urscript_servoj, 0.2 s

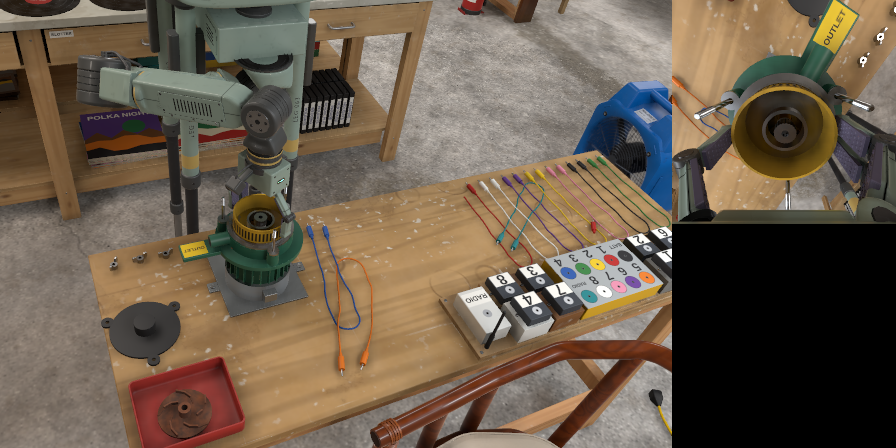R joints 86 106 -65 125 -62 99 108, 555 -112 179, 0 1 -100, -89 -45 0, 112. Torso joints 614. Base. Camera 1357 -430 998, -62 38 -69, 41 90 13
servoj([1.5008, 1.8588, -1.1431, 2.1731, -1.0806, 1.7351, 1.8798])
rq_move(16)
set_torso([0.614])
set_base([0.000, 0.000, 0.0000])

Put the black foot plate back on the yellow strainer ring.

rq_move(0)
set_base([0.000, 0.000, -0.0001])
